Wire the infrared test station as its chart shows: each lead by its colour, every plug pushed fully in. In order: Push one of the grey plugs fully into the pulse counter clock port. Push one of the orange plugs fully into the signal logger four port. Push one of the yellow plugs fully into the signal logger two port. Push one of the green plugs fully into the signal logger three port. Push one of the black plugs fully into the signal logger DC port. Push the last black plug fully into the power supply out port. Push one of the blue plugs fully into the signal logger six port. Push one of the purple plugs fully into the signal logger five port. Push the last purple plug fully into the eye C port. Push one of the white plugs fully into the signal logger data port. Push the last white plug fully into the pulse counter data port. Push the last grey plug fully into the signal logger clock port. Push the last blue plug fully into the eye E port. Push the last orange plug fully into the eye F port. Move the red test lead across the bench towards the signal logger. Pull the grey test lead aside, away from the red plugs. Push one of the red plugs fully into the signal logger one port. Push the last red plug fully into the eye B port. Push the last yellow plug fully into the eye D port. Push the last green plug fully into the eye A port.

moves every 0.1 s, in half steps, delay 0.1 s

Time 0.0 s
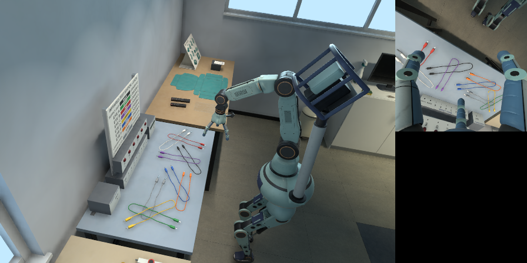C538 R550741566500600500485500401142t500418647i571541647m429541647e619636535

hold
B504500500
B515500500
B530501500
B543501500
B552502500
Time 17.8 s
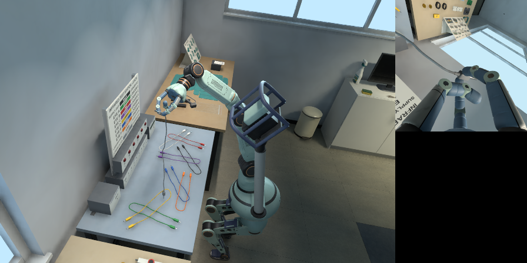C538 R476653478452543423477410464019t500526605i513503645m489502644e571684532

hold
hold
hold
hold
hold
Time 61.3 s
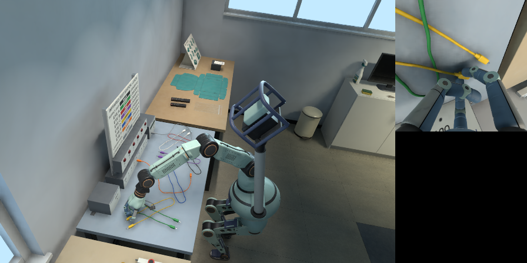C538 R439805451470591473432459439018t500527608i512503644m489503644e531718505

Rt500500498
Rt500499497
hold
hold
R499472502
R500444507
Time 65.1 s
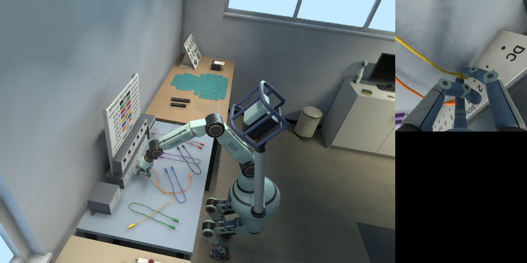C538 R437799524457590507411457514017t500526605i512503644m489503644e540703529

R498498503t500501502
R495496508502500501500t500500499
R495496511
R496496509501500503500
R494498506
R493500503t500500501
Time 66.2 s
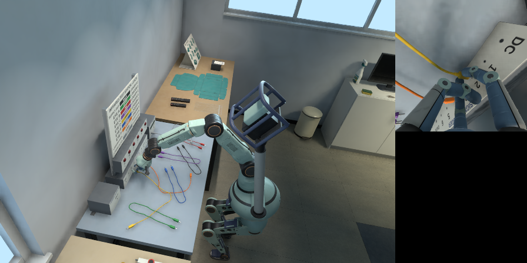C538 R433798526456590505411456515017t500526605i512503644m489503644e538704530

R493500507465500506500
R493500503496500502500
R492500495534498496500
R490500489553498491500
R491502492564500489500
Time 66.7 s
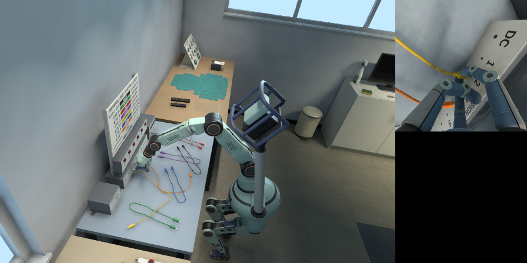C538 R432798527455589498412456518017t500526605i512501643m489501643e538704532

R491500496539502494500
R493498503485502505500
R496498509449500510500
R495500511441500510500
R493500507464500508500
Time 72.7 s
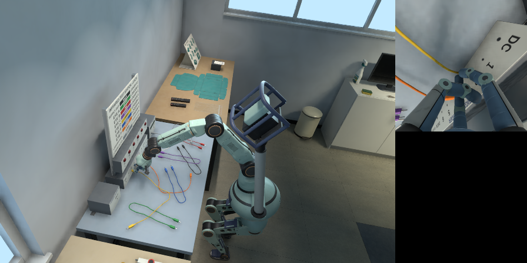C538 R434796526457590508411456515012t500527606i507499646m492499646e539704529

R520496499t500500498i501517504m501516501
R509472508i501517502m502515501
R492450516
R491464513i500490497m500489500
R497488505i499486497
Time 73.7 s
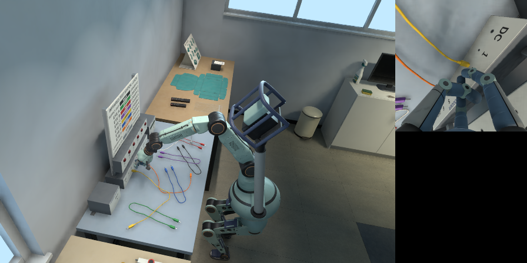C538 R435789528456590508412456515018t500527606i510506647m490506647e542700530

Rt500500499i508505500m492505500
Rt500499498
Rt500499498
Rm498501500
hold
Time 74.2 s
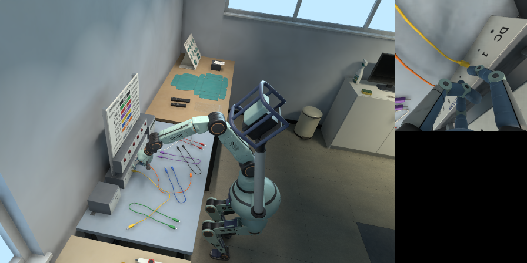C538 R435789528456590508412456515032t500526605i520512647m480511647e542700530

hold
Rt500500501
hold
Rt500501502
hold
R503498499501498498500
R519492489502492497500
R538486477506482494500
R551484461513464487500
R555486447518446479500
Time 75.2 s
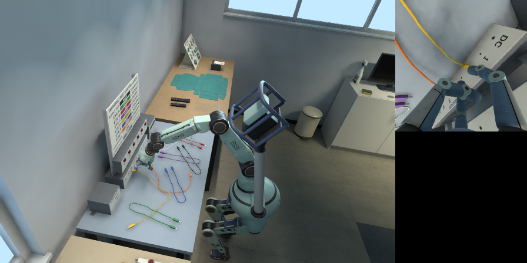C538 R438788526457590507410457510033t500527607i520512647m480511647e546698530

R551488440520436477500
R548490436518432476500
R547492435515432476500
R546494432512432477500
R543494430510430478500
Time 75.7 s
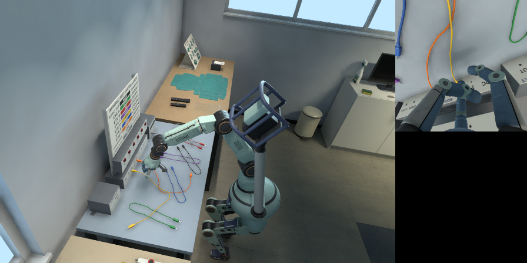C538 R454784509474596503416479450033t500527607i520512647m480511647e550695526

R541496429507430478500
R540498431504430479500
R538498429501430479500
R538500427499430480500
R538502427496430481500
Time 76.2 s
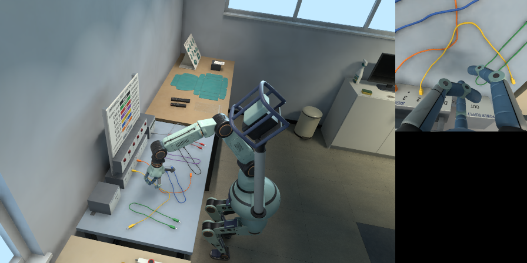C538 R466783490493600498463495407033t500527607i520512647m480511647e548696520

R538504427493428481500
R536506428491430485500
R535506427486430484500
R534506429485430483500
R535510427484430485500
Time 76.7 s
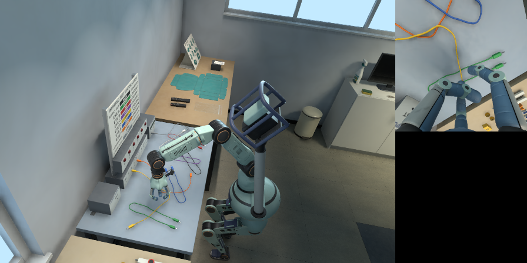C538 R476784470512599493528490405033t500527607i520512647m480511647e544701512

R534514429480434487500
R534516429475432487500
R533520431475432487500
R526524441476442489500
R521526452476450489500
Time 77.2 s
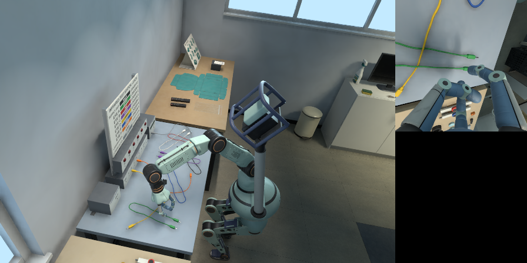C538 R485787452529595489574471439033t500527607i520512647m480511647e538710502

R514524471484468495500
R508524484492486497500
R505516492
R501506498
hold
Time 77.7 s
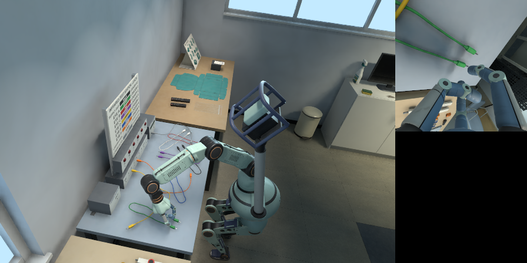C538 R490794442539591487587459471033t500527607i520512647m480511647e535716498

hold
hold
R504524500500506500500
R511546502500510500500
R507546500
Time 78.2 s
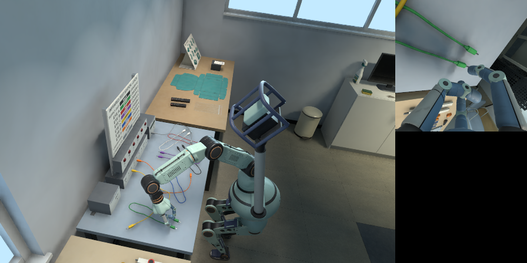C538 R490796442538591486586459469033t500527607i520512647m480511647e535716498

R503536499
R500526500
R499518502
R500512500
R500508500
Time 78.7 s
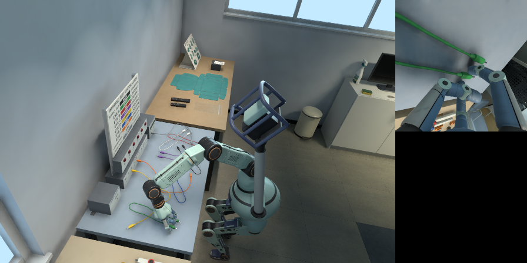C538 R491805442538591485585459467033t500527607i520512647m480511647e534718498

Ri500499500
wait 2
R501500498i500497499m500499500
R501496498
R500496500i499496499
Ri499500500
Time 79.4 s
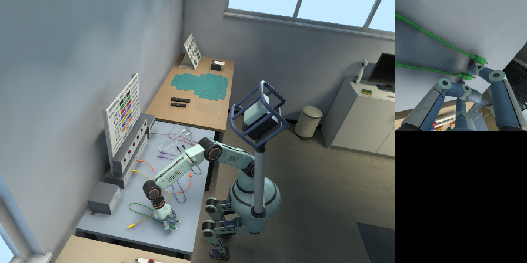C538 R491805442538591485585459467033t500527607i520510646m480511647e534718498

Ri500502501
hold
Ri493497501m506497501
Ri489494497m511494497
Ri489494496m511494496
Ri488493494m512493494
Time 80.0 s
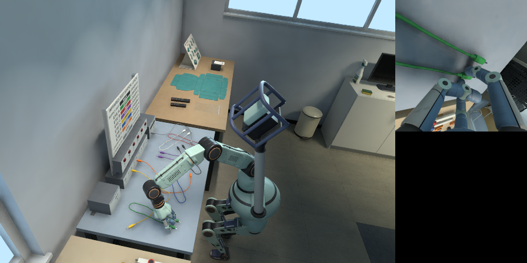C538 R491805442538591485585459467023t500527607i513507646m486508646e534717498

Ri488494493m512494493
Ri486495492m513495493
Ri487498493m513497493
Rm513499494
Rt500499498i488499495
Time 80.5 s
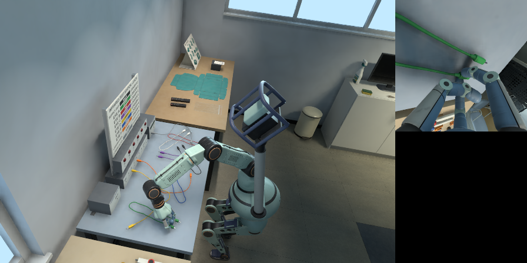C538 R491805442538591485585459467018t500527607i511503644m488503644e534717498

Rt500499497
hold
hold
hold
R498474506
R494446513
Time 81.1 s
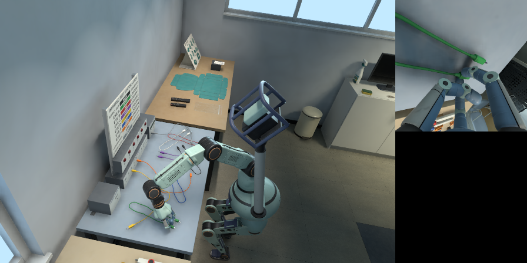C538 R491805442538591485585459467018t500526604i511503644m488503644e534717498

R493428519
R491428521
R494454513
hold
hold
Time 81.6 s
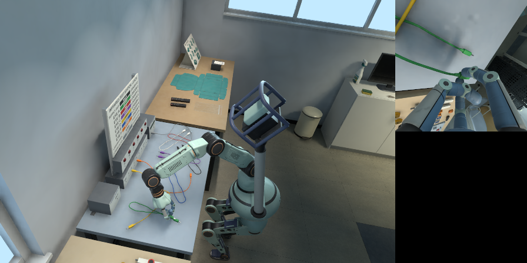C538 R490789446538591484585459467017t500526604i511503644m488503644e537712501

hold
R496464509
R493426519
R491402530
R489396536
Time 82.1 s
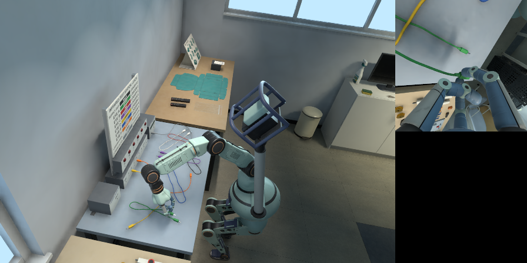C538 R489781448538591485585459467018t500526604i511503644m488503644e538710503

R488394545
R491400551502502501500
R492404561507510504500
R493412569513522506500
R494422577519536512500
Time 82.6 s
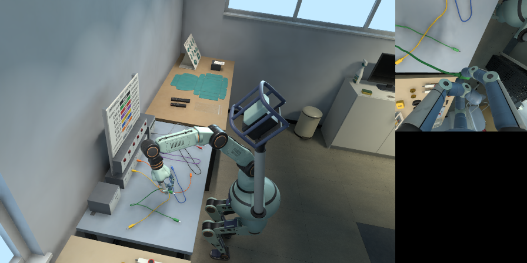C538 R486754461535592485585462463017t500526604i511503644m488503644e541705509

R497434579524546515500
R498452584524554515500
R498466589521560516500
R497484590519562515500
R496502588517564514500
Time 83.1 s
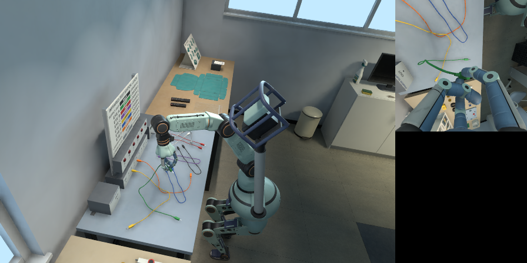C538 R485738484517598491562482423018t500526604i511503644m488503644e553693520

R494518584516566512500
R492530578512568510500
R491542570509570508500
R485548564507570507500
R477552559506572509500
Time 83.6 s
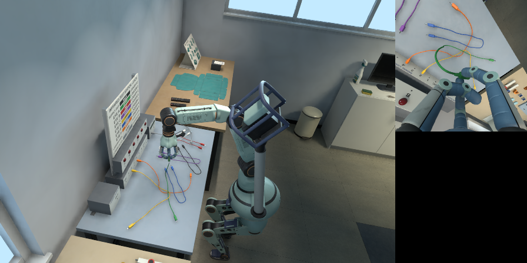C538 R482744507504600496504496400017t500526604i511503644m488503644e564686529

R471554553505572508500
R465556544502572508500
R459558538501572510500
R455556533500570512500
R452558531499570513500
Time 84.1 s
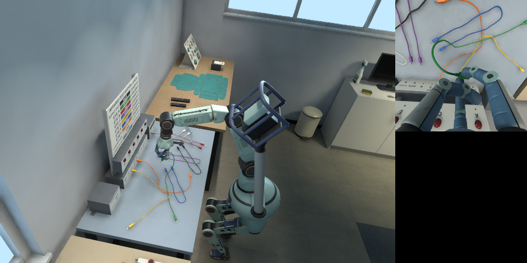C538 R474759521495600500440497420018t500526604i511503644m488503644e562687531

R448562526496570517500
R445562522496568521500
R443564523494564525500
R441566522493560526500
R438570522492558528500
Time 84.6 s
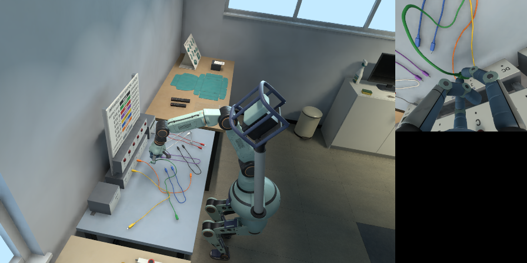C538 R460774527482598503407484468017t500526604i511503644m488503644e554692532

R435572520491552530500
R443570515491540525500
R447566511493528519500
R462546507497514512500
R477530502
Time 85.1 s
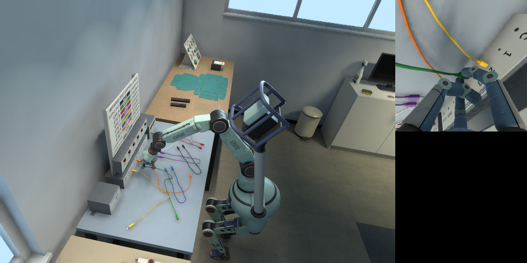C538 R442794534462592508410461517018t500526604i511503644m488503644e544699532

R488514500
R496506500
R497502501
hold
hold
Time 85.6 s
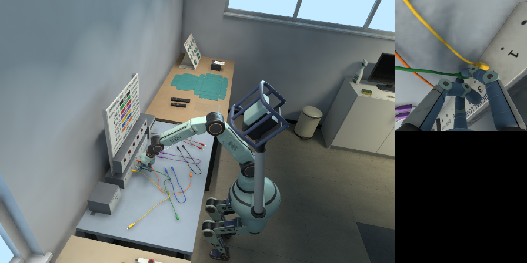C538 R438799534460591509411459519017t500526604i511503644m488503644e541702532

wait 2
R500498504501500503500t500500501
R498496511501500506500
R496496514501500506500t500500502
R496496514501498506500t500501502
R495496508
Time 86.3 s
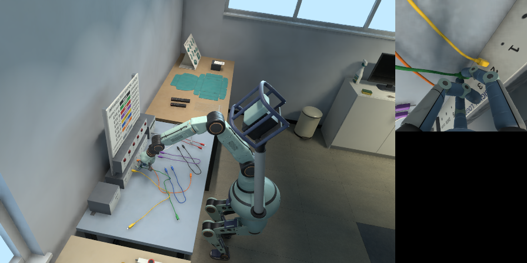C538 R438798536456589510412455518018t500526606i511503644m488503644e541701532

R495498504t500500498
R492502502
R492500502497500501500
R491500503490500501500
R490500505481500504500
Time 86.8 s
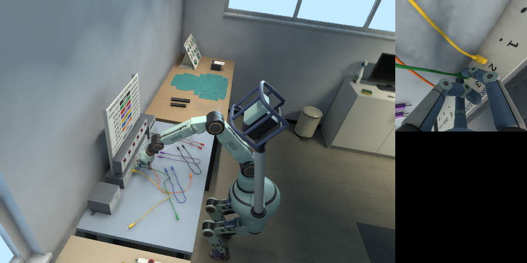C538 R436798537455589508413455518018t500526604i511503644m488503644e541702533

R491502506468502506500
R493500507465502506500
R492500502497500501500
R493500496534498496500
R492502490553498491500
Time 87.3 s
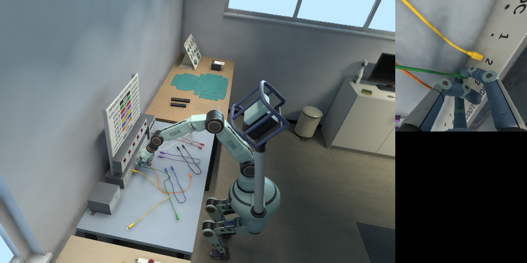C538 R435798538454589497414456524017t500526604i511500643m488501643e540702537

R490504489564500489500
R491500496538500496500
R493498503485502505500
R495498511450502508500
R494500513441500510500
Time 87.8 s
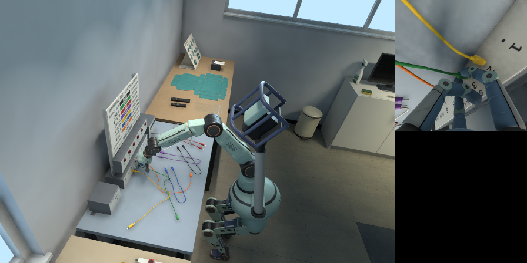C538 R434798537457589514412455516017t500526604i511500643m488500643e538704531

R493498507464500508500
R493498500509500501500
R494500494534500496500
R499500494524500496500
R501500498507500500500
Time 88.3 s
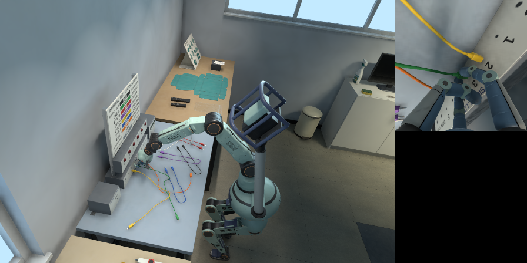C538 R433798538456589508413455519017t500526604i511499643m488500643e539703534

R500500500502500501500
R500500500
hold
hold
Ri499502498m501502498
Rt500500501i507504499m493504499
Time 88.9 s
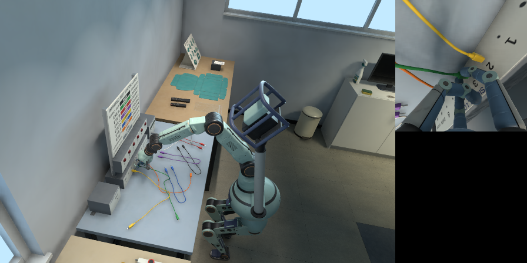C538 R434798538455589510413454518017t500526604i511500644m489501643e539703533

Rt500500502i507504499m493504499
Ri507504499m493504499
Rt500500502i507506501m493506501
Ri502505503m498504503
Rt500500498i498504503m502503503
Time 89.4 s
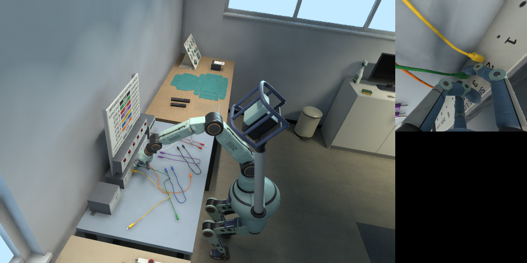C538 R434798538455589510413454518030t500526607i520506643m480507642e539703533

Ri496502503m504501503
hold
hold
Rm501500501
Rt500500501
R503498499
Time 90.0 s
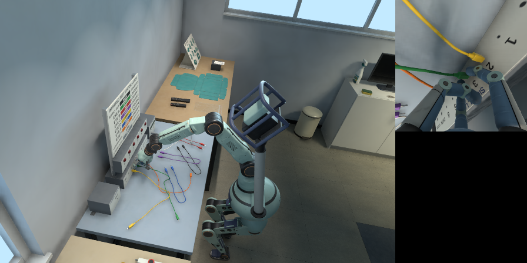C538 R434798538455589510413454518028t500526604i517509646m483509646e539703533

R521492497500496500500t500500502
R538486496500492500500t500500502
R530490498t500500502
R510496499
hold
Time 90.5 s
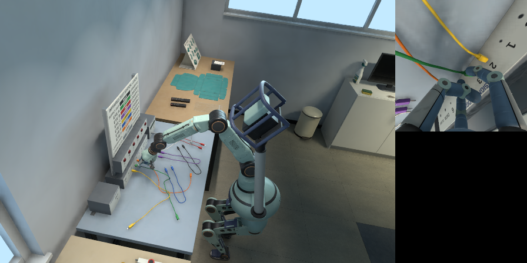C538 R439795537455589508413454515028t500527607i517509646m483509647e544699533

hold
Ri492496501m508495500
Rm508496500
Ri492496500m508496500
Ri494497499m505497499
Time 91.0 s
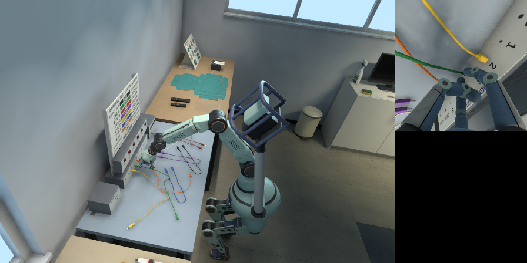C538 R439795537455589508412454515019t500526608i511507648m489506647e544699533

hold
Rm502499500
hold
Rt500500498
hold
Rt500500498
hold
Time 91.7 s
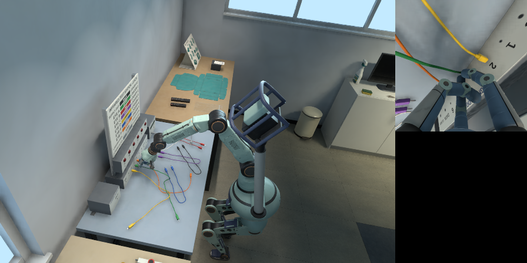C538 R439795537455589508412454515013t500527606i507505647m492504647e544699533

hold
R498506499t500500501
R496512500
R492508502t500500502
R491502503
R489498502t500500498m501501499
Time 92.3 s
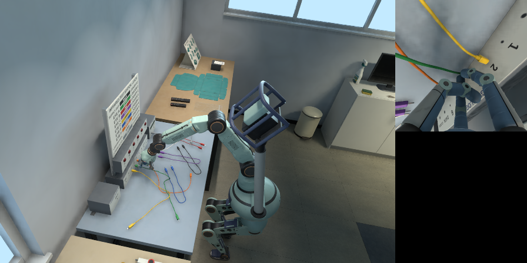C538 R438797537455589508412454515012t500526607i507503646m493503647e542700533

R484498502i499503501m502503500
R482498503i499507501m502507500
R483498504i498512502m503512501
R484500502i499516503m501515503
R484502502t500500501i501517504m500517504
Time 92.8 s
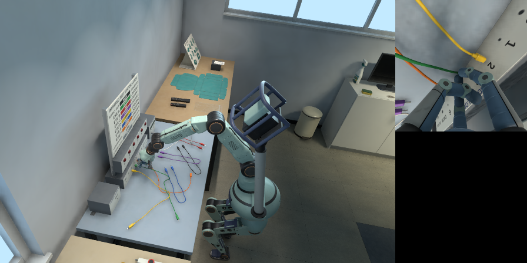C538 R436796537456589508412455515012t500527604i508499645m493499645e541701533

hold
Rt500500502i499505501m500504502
Rt500500502i499508501m501507502
Ri498511502m501510503
R493502500t500500499i498515503m501515504
